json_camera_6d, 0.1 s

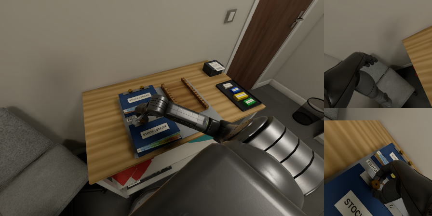R -100 66 700, 0 64 77, -69 -56 47, 19, tips 15 30 124, 23 65 125, 6 63 124, -10 41 57, -22 41 52. L -465 -39 320, 0 64 77, 62 61 -50, 96, tips 15 12 123, 21 -106 124, 4 -106 125, -13 -107 122, -28 -104 102. Base. Head -38 50. Camera 663, 0 -64 -77
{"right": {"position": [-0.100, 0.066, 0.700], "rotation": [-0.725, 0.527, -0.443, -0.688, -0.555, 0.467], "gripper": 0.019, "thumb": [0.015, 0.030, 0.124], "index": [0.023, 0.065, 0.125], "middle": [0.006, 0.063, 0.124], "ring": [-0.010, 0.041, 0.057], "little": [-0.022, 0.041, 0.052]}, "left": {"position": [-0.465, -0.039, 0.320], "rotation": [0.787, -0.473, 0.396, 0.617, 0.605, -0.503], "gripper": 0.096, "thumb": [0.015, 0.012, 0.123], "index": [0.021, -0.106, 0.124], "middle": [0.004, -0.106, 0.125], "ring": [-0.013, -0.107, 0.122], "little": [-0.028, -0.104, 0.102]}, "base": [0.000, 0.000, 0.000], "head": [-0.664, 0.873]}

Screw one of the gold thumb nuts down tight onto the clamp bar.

{"right": {"position": [-0.102, 0.066, 0.699], "rotation": [-0.977, 0.163, -0.134, -0.211, -0.752, 0.624], "gripper": 0.004, "thumb": [0.019, 0.043, 0.120], "index": [0.022, 0.054, 0.122], "middle": [0.006, 0.057, 0.122], "ring": [-0.010, 0.042, 0.056], "little": [-0.021, 0.041, 0.052]}, "left": {"position": [-0.465, -0.038, 0.321], "rotation": [0.787, -0.473, 0.396, 0.617, 0.605, -0.503], "gripper": 0.096, "thumb": [0.015, 0.012, 0.123], "index": [0.021, -0.106, 0.124], "middle": [0.004, -0.106, 0.125], "ring": [-0.013, -0.107, 0.122], "little": [-0.028, -0.104, 0.102]}, "base": [0.000, 0.000, 0.000], "head": [-0.664, 0.873]}
